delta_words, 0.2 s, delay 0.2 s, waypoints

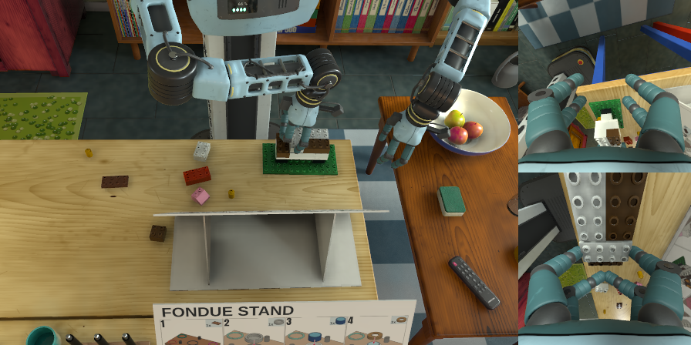R 106 903 722, -21 98 -1, 1 -1 -100, 56, tips 19 -34 130, 19 38 131, -19 5 124, -19 -5 124. L 352 920 696, -20 98 4, -20 0 -98, 55, tips 18 35 131, 19 -36 131, -19 -36 131, -19 35 131. Base. Camera 1001, 3 83 56, 100 -4 0

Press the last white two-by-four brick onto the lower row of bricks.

R left 3 down 14 close 14t500537486i502445473m500481487r500519487 L right 0 ccw 1 open 1t500500500i500500500r500500500 B500500500
